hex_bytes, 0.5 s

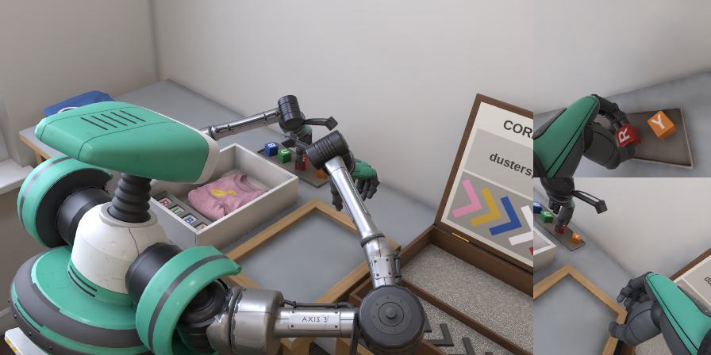R 180 710 975, 5 100 7, 61 -9 79, 34, tips 15 22 125, 21 71 125, 4 71 125, -13 71 121, -28 74 109. L 110 834 1333, 0 100 0, -28 -1 -96, 26, tips 15 -24 124, 24 -64 125, 7 -65 125, -10 -40 58, -21 -40 53. Base. Camera 873, 1 56 83, 100 -2 0

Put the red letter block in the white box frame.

800800800800800800A6D8008008008008008008008008008008008008008008007D983C5CE81B80F8AEE388008008008008008008008008007F47F67FA800800800800800800
